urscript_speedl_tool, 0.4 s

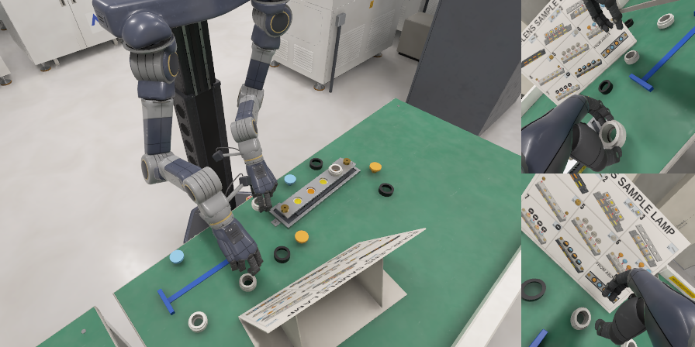R -61 774 439, 0 100 0, 67 0 -75, 38, tips 14 20 124, 24 73 125, 7 73 126, -10 40 66, -21 39 60. L -30 842 685, 0 100 0, -45 0 89, 41, tips 15 -19 124, 24 -76 125, 6 -75 125, -10 -41 57, -22 -41 51. Base. Camera 906, -2 72 69, 100 3 0

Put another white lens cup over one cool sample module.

speedl(in_tool([0.001, 0.000, 0.000, 0.00, 0.00, 0.00]), a=5) # right
rq_move(156) # right
set_thumb([0.000, 0.000, 0.000]) # right
set_index([0.000, 0.000, 0.000]) # right
set_middle([0.000, 0.000, 0.000]) # right
set_ring([0.000, 0.000, 0.000]) # right
set_little([0.000, 0.000, 0.000]) # right
speedl(in_tool([-0.231, 0.028, -0.012, 0.00, 0.00, 0.00]), a=5) # left
rq_move(185) # left
set_thumb([0.000, 0.000, 0.000]) # left
set_index([0.000, 0.000, 0.000]) # left
set_middle([0.000, 0.000, 0.000]) # left
set_ring([0.001, -0.006, -0.003]) # left
set_little([-0.002, -0.004, -0.004]) # left
set_base([0.000, 0.000, 0.000])
